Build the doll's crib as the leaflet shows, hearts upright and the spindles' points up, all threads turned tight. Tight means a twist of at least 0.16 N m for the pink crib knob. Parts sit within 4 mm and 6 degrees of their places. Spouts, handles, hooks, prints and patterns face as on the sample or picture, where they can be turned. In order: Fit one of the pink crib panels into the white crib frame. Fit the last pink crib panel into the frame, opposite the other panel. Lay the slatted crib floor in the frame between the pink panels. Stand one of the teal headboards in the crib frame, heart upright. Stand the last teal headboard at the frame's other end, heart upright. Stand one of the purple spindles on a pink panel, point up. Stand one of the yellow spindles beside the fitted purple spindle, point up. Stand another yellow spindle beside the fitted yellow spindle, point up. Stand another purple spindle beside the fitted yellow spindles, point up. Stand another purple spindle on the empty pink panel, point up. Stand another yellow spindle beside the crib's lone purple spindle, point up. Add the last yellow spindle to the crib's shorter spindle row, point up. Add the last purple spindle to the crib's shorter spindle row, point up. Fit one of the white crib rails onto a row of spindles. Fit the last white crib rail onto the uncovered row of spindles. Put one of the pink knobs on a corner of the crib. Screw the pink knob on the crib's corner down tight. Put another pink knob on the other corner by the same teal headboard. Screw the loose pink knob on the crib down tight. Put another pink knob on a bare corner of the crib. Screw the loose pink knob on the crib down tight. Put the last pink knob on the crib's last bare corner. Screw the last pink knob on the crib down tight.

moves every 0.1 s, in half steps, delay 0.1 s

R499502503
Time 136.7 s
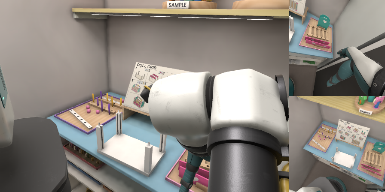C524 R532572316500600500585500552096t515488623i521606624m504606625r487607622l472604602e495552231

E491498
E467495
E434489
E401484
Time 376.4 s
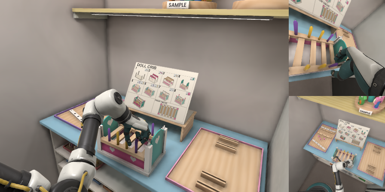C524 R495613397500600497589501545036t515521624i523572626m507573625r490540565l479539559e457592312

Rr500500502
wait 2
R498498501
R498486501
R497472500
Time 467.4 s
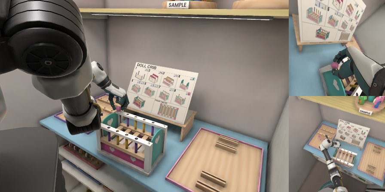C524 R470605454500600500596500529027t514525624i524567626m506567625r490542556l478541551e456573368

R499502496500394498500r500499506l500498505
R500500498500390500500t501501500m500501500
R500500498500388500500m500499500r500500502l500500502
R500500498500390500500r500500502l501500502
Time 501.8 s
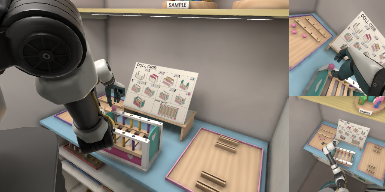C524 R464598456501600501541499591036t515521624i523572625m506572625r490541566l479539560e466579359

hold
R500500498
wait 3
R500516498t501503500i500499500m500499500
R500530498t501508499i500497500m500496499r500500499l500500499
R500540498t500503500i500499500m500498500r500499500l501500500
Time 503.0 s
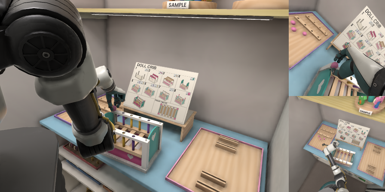C524 R465605456501600501541499591024t515528624i523567625m506567624r490540565l479539559e467580357

Rt500496501
Rt500495501m500502501
Rt500499500i500496500m500495500
Ri500496500
R498500498500502500500i500496500m500495500
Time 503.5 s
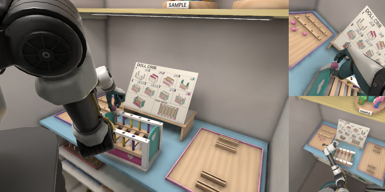C524 R465606456501600501541499591028t515524624i523567625m506567625r490540566l478539560e467580357

Ri500496500m500495500
Ri500496500m500495500
R498500498500502500500i500496500m500499500
R498502498500504500500t500504499i500499499m500498498l500500499
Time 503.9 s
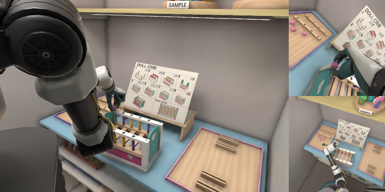C524 R465605456501600501542499591023t515525624i524563625m506562626r490540566l478539560e466580357

R497502496500506500500t501510498i499497498m500495497r500500498l501501498
R498500498500510500500t501516496i499494497m500492496r500500497l501500497
R498500498500514500500t501510498i499495499m500494498l501501497
R498500498500522500500r500500497
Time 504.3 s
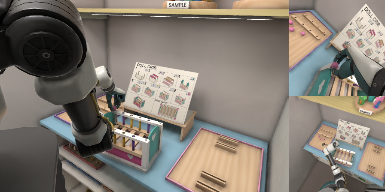C524 R465606456500600500546500589020t515528624i523563625m507563625r490540564l479539558e465580358

R498500498500530500500r500500497l501500498
R498500498500530500500l500500498
Rm499493497r500500497l500500498
Rt505511497i499495498m499492496l500500498
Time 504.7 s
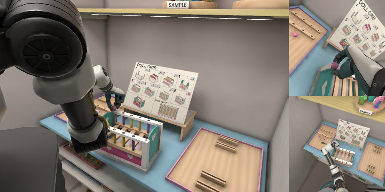C524 R464606456500600500561500579020t513528624i523562625m507563625r490540561l479540555e461579359

Rt505513497i499494498m499491496r500501497l500501498
Rt506514496l500501498
R500500498500508500500r500501498l500501498
R500500498500546500500
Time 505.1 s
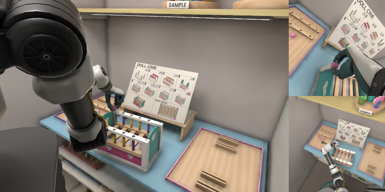C524 R465606456500600500563500578019t513529623i524562625m506562625r490541557l479541552e461579360

R500500498500580500500r499501499l500501499
R498500498500568498500
R499500496500532498500t509513497m500490496r499501499
R499500496
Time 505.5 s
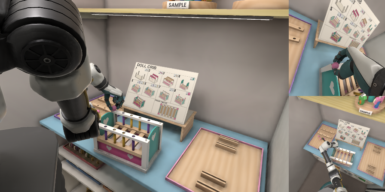C524 R464606456500600500587500549018t509530623i524561624m506563625r490542556l478542551e454574366

Rt513513497r500501499
R499500496500502500500
Rt514514496
hold
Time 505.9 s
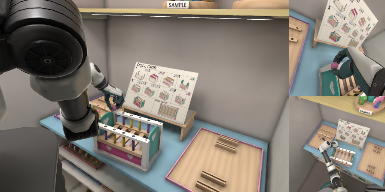C524 R465605456500600500588500548018t512529623i524561625m507561625r490543556l478542551e454574366

R496502501500516500500
R496502501500542500500i498494498m499493497
R496502501500548500500
R496500501500532500500
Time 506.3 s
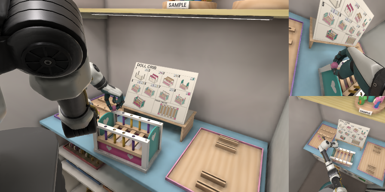C524 R465605456501600500595499530017t510529623i524562625m506561624r490543556l478542551e452571369

hold
hold
hold
R498504500502534500500
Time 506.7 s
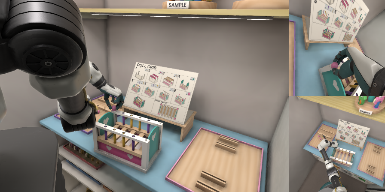C524 R465605456500600500597500525017t513529623i523562625m506561625r490543556l478542551e451570371

R498504500502562500500
R498502498500556500500
hold
hold
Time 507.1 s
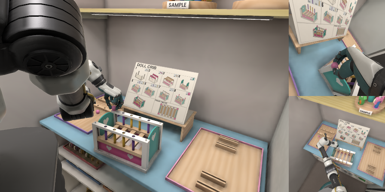C524 R465605456500600500600500496017t512530623i523562624m506561624r490543556l478542551e449563377

hold
R498504500500498500500t506507499i499497499m500497499
R498504500500496500500t499500500i500499500m500501500
R498504500500490500500t500498500i500502500m500503500
R496504499500480500500t501496500i500504500m500504500
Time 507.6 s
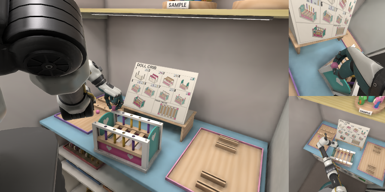C524 R465605456500600500600500498018t511529623i523562625m506562625r490543556l478542551e449564377

R496504499500446500500i500504500
R498502498500412500500
R500502498500390500500t500500499m500501500
R500500498502386500500t500501500
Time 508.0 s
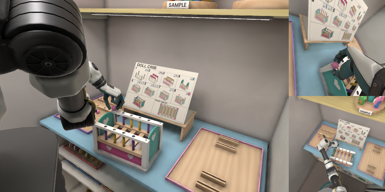C524 R464606456500600499592500538026t512525623i524566625m506565625r490543556l478542551e454574366

R500500498502386500500
R499500496500386500500t501500501i500501500m500503500r500499502l500499502
R500500498500386500500t502499501i500502501r500499504l501498503
R500502498500384500500m500503501r500497505l501498506
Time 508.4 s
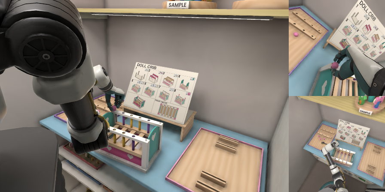C524 R464605456500600500540500592026t512526623i524567625m506567625r490542557l478541552e469580357

R500502498500384502500t502499501r500499506l500500504
R498502498500384502500i500501500l500500503
R498500498500388502500r500500504l500500502
R498500500500394502500r500500502
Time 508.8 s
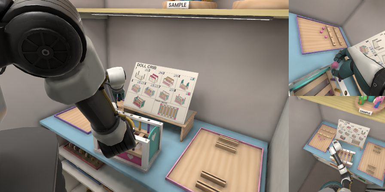C524 R464606456501600500465500594029t515525624i524569626m506569625r490541563l478540557e488576358

R500498500500426502500r500500502
Rl500500501
Rr500500501
hold
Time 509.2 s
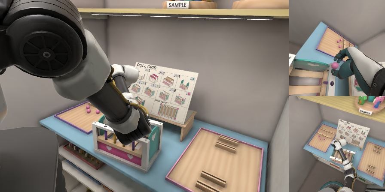C524 R464605456500600501430500571030t515525625i524569626m506569625r490540565l478540558e492571362

hold
Rl501499501
hold
R500502500
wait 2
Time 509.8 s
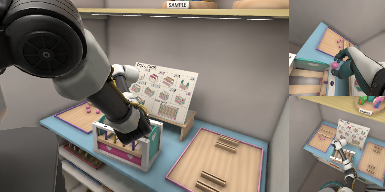C524 R465605456500600500430500571030t515525625i524569626m506569625r490540566l479539560e492571362

R498502498
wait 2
Rt500506500i500494500m500495500
hold
Rt500506500i500494500m500495500
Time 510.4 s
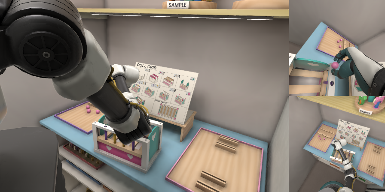C524 R465606456500600500430500571023t515528625i524565626m506566626r490540566l479539560e492571362

R498500498500502500500t500500499i500494500m500494500
Ri500499500
R498502500500504500500t501505499i500497499m500498499
R500502498500506498500t501514497i499495498m500497498r500500498l500500498
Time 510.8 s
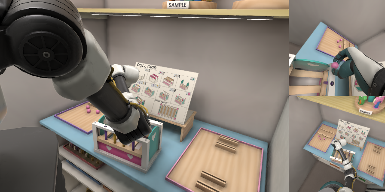C524 R464606456500600500431500572021t515527624i524563626m506563626r490540566l479539560e492571362

R500500498500508500500t502519495i499492497m500495496r500500497l501500497
R500500498500512500500t502515496i499494498m500495498
R498500500500520500500i499493498r500500497l501501497
R498500500500554498500m500494498r500500497
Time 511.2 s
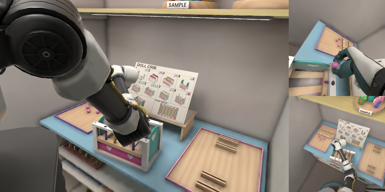C524 R465606456500600500437500578019t514530624i524563625m506564625r490540563l479539557e491572361

R498500500500582500500t503515496i498492498m500493497l500500498
R498500498502568500500t505517495i498491497m499491496r500500497l500500498
R498500498502534500500t509518495l500500498
Rt511518495m499490496r500501497l500501498
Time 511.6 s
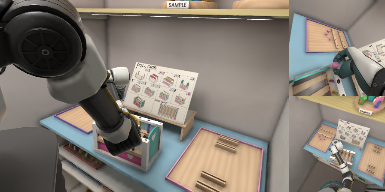C524 R465606456500600500472500596018t508530624i525561625m506564625r490540559l479540554e485577357

Rt512518495l500501498
Rt513518495r500501498
hold
Rt514518495i497492497r500501499l500501499
R496498499
hold
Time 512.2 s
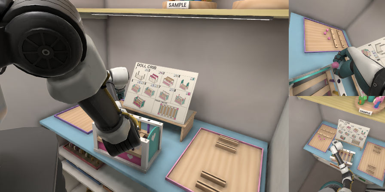C524 R465606456500600500472500596018t511530624i524562625m506564625r490542557l478541551e485577357

Rt513518495r499501499
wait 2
R498498498500518500500
R498498498500532500500
R498498498500528500500
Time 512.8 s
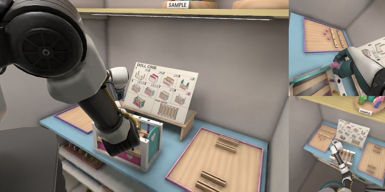C524 R464606456500600500478500598018t512531624i524562625m506564626r490542556l478542551e482578356

hold
R500500498m499488495r500501500
R500500498502502500500
hold
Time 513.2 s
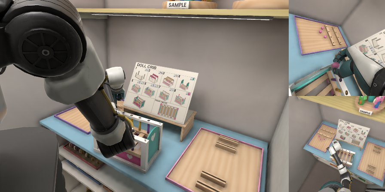C524 R464605456500600500486500599018t511531624i524562625m506565626r490543556l478542551e481579356

hold
R498500498500518500500
R498500498500532500500
R498500498500528500500
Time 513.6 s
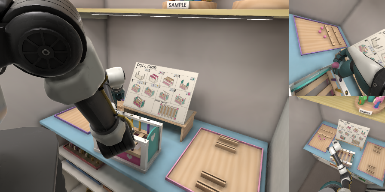C524 R464605456500600500492500600017t511531624i524561625m506565626r490543556l478542551e479579356

hold
hold
R499500496500504500500
hold
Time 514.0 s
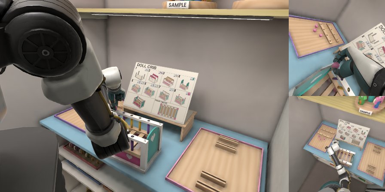C524 R464605456500600500500500600017t509531624i524561625m506565626r490543556l478542551e477580356

hold
R498500498
Ri498492498m500487494
R498500498502512500500
R498500498502528500500
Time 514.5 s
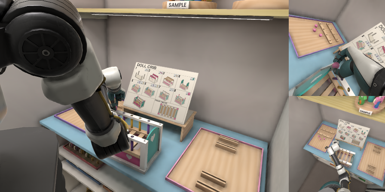C524 R464605456500600500501500600017t509531624i524561625m506565626r490543556l478542551e477580356

R498500498500530500500
R498500498500520500500
Ri499495498m499486494
hold
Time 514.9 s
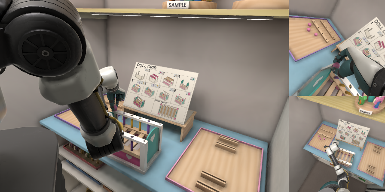C524 R464605456500600500516500599016t514531624i523559625m506566626r490543556l478542551e473580356

hold
R500500498500518498500
R500500498500532500500
R498500498500528500500
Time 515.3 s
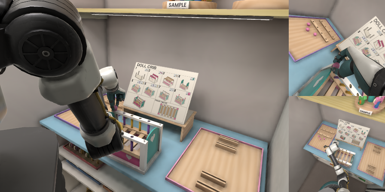C524 R464605456500600500522500597014t518533624i523559625m506566626r490543556l478542551e470580357

R499500496t503512496i499497499m499485493
Rt494508497i500497499m500489496
Ri500497499
hold
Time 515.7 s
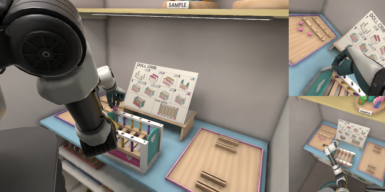C524 R464605457500600500531500595001t523544621i523556624m506563625r490543556l478542551e469580357

Ri500497499
Rt493501500i500499500m500494498r500500501l500500501
Rt493489502i501509501m500502499r500498504l501499504
Rt492477504i501517502m500510500r500498508l501498507
Rt492475504i501518502m500512500r500499504l500498504
